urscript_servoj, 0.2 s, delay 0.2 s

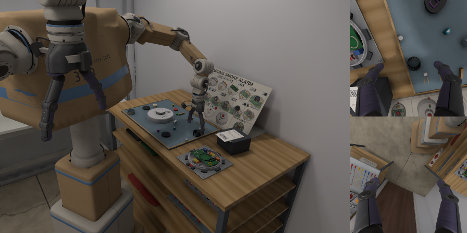R joints 151 41 -115 121 -84 47 73, 291 -287 464, 0 0 -100, 0 100 0, 126, tips 0 -74 146, 0 74 147. L joints 48 74 -79 99 -62 -15 70, 267 478 72, 0 -1 -100, -77 64 -1, 114, tips 0 65 147, 0 -65 147. Torso joints 678. Base. Camera 657 -624 707, -37 81 -45, 90 44 5
servoj([2.6292, 0.7124, -1.9990, 2.1129, -1.4649, 0.8134, 1.2717]) # right
rq_move(0) # right
set_thumb([0.000, -0.074, 0.146]) # right
set_index([0.000, 0.074, 0.147]) # right
servoj([0.8402, 1.2899, -1.3777, 1.7241, -1.0753, -0.2576, 1.2277]) # left
rq_move(25) # left
set_thumb([0.000, 0.065, 0.147]) # left
set_index([0.000, -0.065, 0.147]) # left
set_torso([0.678])
set_base([0.000, 0.000, 0.0000])

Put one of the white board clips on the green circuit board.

servoj([0.8421, 1.3120, -1.3932, 1.6684, -1.0442, -0.2212, 0.9143]) # left
rq_move(80) # left
set_thumb([0.000, 0.054, 0.146]) # left
set_index([0.000, -0.047, 0.147]) # left
set_base([0.000, 0.000, -0.0001])
